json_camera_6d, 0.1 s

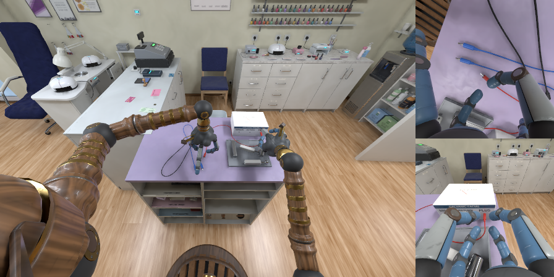R 342 -20 840, 3 -41 91, 69 66 28, 35, tips 0 -27 179, 27 0 178, 0 27 178, -27 0 179. L -21 74 827, 0 69 72, -98 -15 15, 21, tips 0 20 163, 146 0 158, 0 -20 163, -146 0 157. Base. Camera 701, 0 -69 -72
{"right": {"position": [0.342, -0.020, 0.840], "rotation": [0.718, -0.625, -0.306, 0.695, 0.664, 0.276], "gripper": 0.035, "thumb": [0.000, -0.027, 0.179], "index": [0.027, 0.000, 0.178], "middle": [0.000, 0.027, 0.178], "ring": [-0.027, 0.000, 0.179]}, "left": {"position": [-0.021, 0.074, 0.827], "rotation": [-0.213, 0.703, -0.679, -0.977, -0.154, 0.146], "gripper": 0.021, "thumb": [0.000, 0.020, 0.163], "index": [0.146, 0.000, 0.158], "middle": [0.000, -0.020, 0.163], "ring": [-0.146, 0.000, 0.157]}, "base": [0.000, 0.000, 0.000]}

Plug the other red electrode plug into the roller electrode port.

{"right": {"position": [0.342, -0.020, 0.841], "rotation": [0.719, -0.625, -0.305, 0.695, 0.664, 0.276], "gripper": 0.035, "thumb": [0.000, -0.028, 0.179], "index": [0.027, 0.000, 0.178], "middle": [0.000, 0.028, 0.178], "ring": [-0.028, 0.000, 0.179]}, "left": {"position": [-0.020, 0.079, 0.831], "rotation": [-0.213, 0.703, -0.678, -0.977, -0.154, 0.146], "gripper": 0.021, "thumb": [0.000, 0.020, 0.163], "index": [0.146, 0.000, 0.157], "middle": [0.000, -0.020, 0.163], "ring": [-0.146, 0.000, 0.157]}, "base": [0.000, 0.000, 0.000]}
